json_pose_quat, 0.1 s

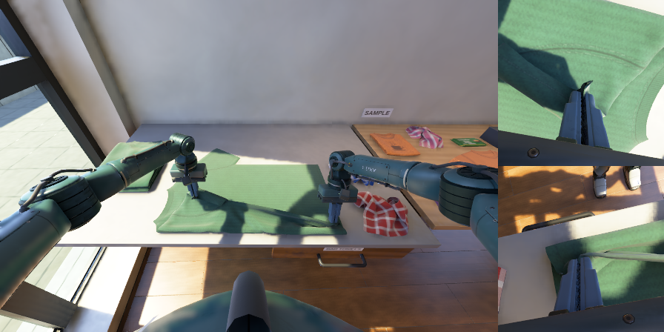R 487 -291 850, -39 0 -92, 0 100 0, 2. L 578 201 881, -6 -1 -100, -1 100 -1, 3. Base. Head 0 41. Camera 113 0 1420, 75 0 -66, 0 -100 0
{"right": {"position": [0.487, -0.291, 0.850], "rotation": [0.201, 0.000, -0.980, 0.001], "gripper": 0.002}, "left": {"position": [0.578, 0.201, 0.881], "rotation": [0.029, 0.005, -1.000, 0.004], "gripper": 0.003}, "base": [0.000, 0.000, 0.000], "head": [-0.001, 0.722]}

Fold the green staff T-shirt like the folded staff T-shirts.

{"right": {"position": [0.495, -0.293, 0.842], "rotation": [0.183, 0.000, -0.983, 0.001], "gripper": 0.000}, "left": {"position": [0.598, 0.199, 0.862], "rotation": [-0.028, 0.004, -1.000, 0.004], "gripper": 0.000}, "head": [-0.001, 0.723]}
